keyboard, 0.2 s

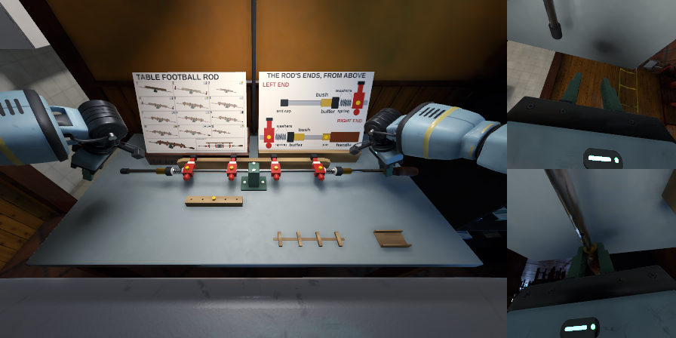R 485 452 425, 49 87 -9, 1 10 99, 22. L -468 361 339, -64 77 0, 0 0 -100, 36. Base. Head 0 46. Camera 1429, 0 72 69, 100 0 0

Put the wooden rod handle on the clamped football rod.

R> a13 x22
